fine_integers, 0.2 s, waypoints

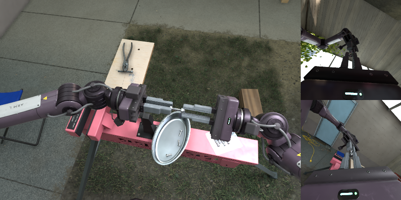R 450 -141 368, 1 100 0, 76 0 65, 12. L 450 -88 368, -1 -100 1, 95 -1 -33, 12. Camera 191 -131 878, 47 16 -87, 22 -97 -6
44977,-14074,36833,-7903,-17085,-17143,1248,45014,-8825,36849,10356,14413,-14581,1233

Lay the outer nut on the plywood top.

44923,-14138,36989,-3596,-20313,-20323,1,44956,-8950,36911,6893,17931,-18011,0
